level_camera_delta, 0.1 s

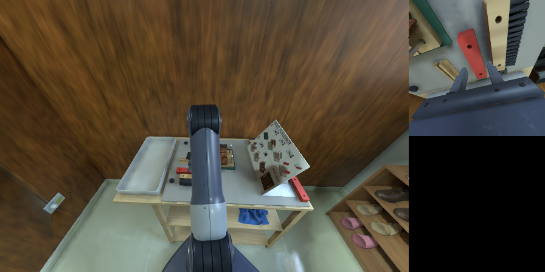R -95 690 572, -35 94 3, -7 1 -100, 46. Base. Camera 1566, 0 61 79, 100 0 0

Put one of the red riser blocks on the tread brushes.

R492522503499500499500
